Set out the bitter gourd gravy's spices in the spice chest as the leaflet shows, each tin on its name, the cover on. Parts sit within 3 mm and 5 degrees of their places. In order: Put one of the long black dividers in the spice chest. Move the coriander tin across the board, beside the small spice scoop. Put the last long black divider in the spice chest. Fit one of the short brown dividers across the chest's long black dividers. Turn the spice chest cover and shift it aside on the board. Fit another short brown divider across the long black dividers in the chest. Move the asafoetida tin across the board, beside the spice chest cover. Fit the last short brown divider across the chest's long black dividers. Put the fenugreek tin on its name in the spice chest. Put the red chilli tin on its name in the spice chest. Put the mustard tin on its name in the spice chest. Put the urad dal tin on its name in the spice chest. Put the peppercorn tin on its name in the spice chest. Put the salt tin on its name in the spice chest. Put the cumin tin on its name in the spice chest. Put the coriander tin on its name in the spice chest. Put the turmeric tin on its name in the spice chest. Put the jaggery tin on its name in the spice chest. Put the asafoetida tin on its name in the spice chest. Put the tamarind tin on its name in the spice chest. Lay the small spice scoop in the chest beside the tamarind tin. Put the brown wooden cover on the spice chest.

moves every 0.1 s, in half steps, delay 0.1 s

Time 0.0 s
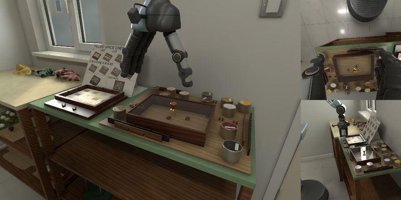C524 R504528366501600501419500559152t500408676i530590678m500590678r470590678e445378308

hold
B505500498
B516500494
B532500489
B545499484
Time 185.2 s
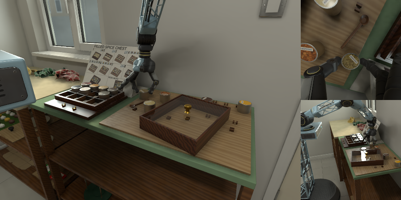C524 R491579472496600500401496516052t500461676i530624658m500536679r470624657e506438381

Rt500514497i500499501m500478494r500496504
Rt500526492i500495504m500461485r500493506
R498492499t500533488i500491507m500452478r500493506
R498482499500498500500i500492507m500454479r500492506
R488460499500496500500t500534488i500492506m500452478r500492506
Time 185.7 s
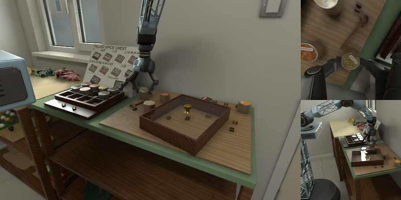C524 R490578472496600500401496516048t500462675i530617663m500534678r470618663e505437381

R477442499500494500500i500492505r500492506e491464484
R448438494500490500500t500533489i500492505r500492505e485458487
R417446489500482500500i500492505r500492505
R394456488500478500500i500492505r500493504
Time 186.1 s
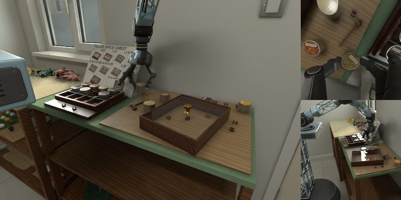C524 R485568471497600501401497511048t500463675i530608669m500534678r470610669e504431378

R383464487499476502500i500493504r500493504
R384468486499476502500e466470518
R384470485499474502500i500497501r500495502e466474521
R384468486499474502500e465474522
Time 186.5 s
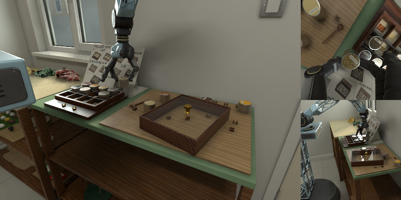C524 R458559468497600500400497492048t500463675i530600674m500534678r470601674e494420382

R383470487500474500500i500497501r500496501e463476526
R385488487500476500500i500496501r500496502
R393514487499478502500
R422540490499484502500
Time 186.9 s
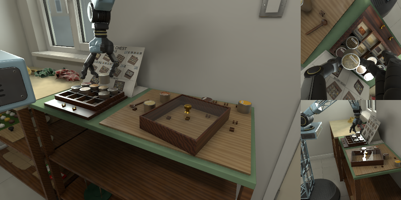C524 R434556465497600499404497474048t500463675i530595676m500534678r470596676e485417390

R457560495499490502500
R483556496
R496536499e504526515
R500516500e507514505
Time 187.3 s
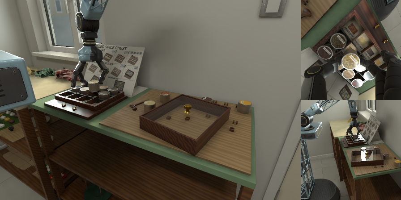C524 R425566464497600498406497467048t500463675i530594676m500534678r470594677e483422396

Re503506502
R502502501
R500502500
R501502498
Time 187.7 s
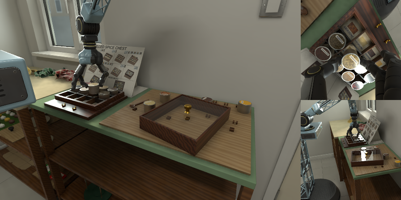C524 R425568464497600499406496467048t500463675i530594676m500534678r470594677e484424397

hold
hold
R500506500
R501516498
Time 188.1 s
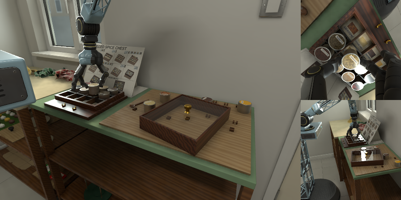C524 R425568464497600499405496468048t500463675i530594676m500534678r470594677e484424397

R501528498503502499500
R498536499
R498530499500500500500
R500520500t500525493m500462486
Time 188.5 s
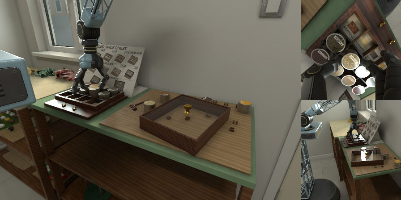C524 R425575463497600499405497468048t500463675i530594676m500534678r470594677e483427400

R503510499t500509498m500486497
Rt500499500m500500501
R500500500m500501500
Rt500499500
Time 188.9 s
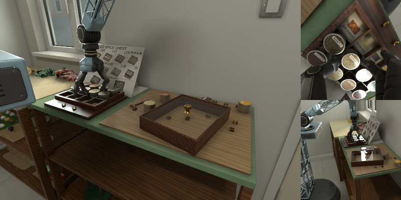C524 R426577464497600499405497468051t500461676i530594676m500536679r470594677e483428401

hold
Rt500498500i500502499m500502500r500502499
Rt500494500i500511495m500506500r500511494
Rt500493500i500516491m500507500r500519490
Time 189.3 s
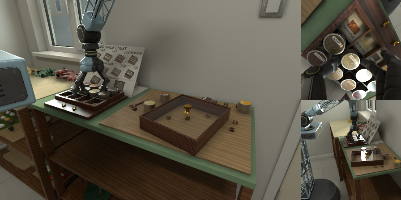C524 R426577464497600499405497468056t500459676i530598674m500538678r470597675e483428401

Rt500496500i500520488m500504500r500520488
Rt500498500i500518488r500516489
R500494500t500500501i500514490r500506495
R500480500t500501500r500506495
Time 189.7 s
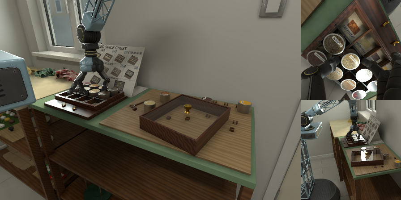C524 R425577464497600499405497468064t500455676i530620661m500542678r470616664e483428401

R500456500i500504497r500505496e505478479
R500428500t500501500i500502498e505462465
R517416497500516500500t500499500m500501500r500505496e504448452
R545418492500540500500r500505495e505438440
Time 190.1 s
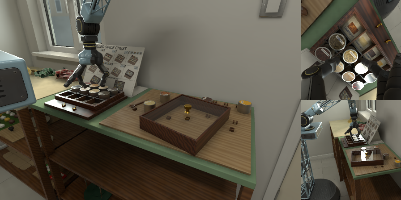C524 R426566464497600500405497469063t500455676i530624658m500542678r470620661e484423397

R575442486498562499500r500504496e509444438
R593474484499578502500i500503497m500501500r500504496
R599498483499586502500i500503497r500503497
R600504481500586500500i500503497
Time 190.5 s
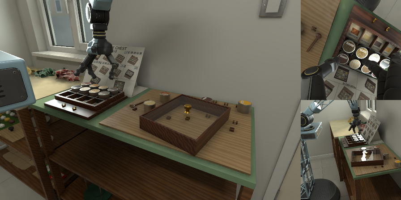C524 R442556461497600501402496517065t500455676i530619662m500543678r470620661e485412384

R600502481498586499500i500503497
R600500481498586499500i500503497r500503497e503480471
R602502483498584499500i500503497r500503497
R600502482500584500500r500503497
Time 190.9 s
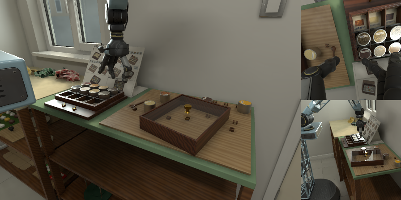C524 R466556457498600502437497578065t500455676i530617664m500543678r470618663e486405376

R599502483501586498500r500507494
R600502481499586497500
R600502482498584499500r500508493
R599500483500584500500i500506495r500503497e504498491
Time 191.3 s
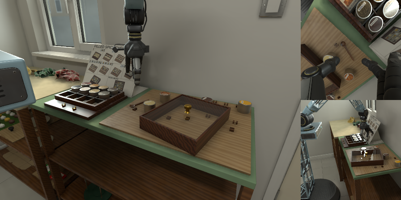C524 R487557453500600503496497600065t500455676i530616665m500543678r470624658e485403373

R599500483501586498500e505500493
R599502483499586497500
R599502483498586499500i500505496
R599502483498584499500i500505496
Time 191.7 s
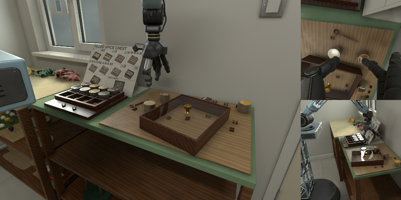C524 R508557449501600502557497582065t500455676i530619662m500543678r470625657e486403372

R602502483499584497500i500505496
R599502483499586497500i500504496
R599502483499586497500e512520511
R599502483499584497500i500503497
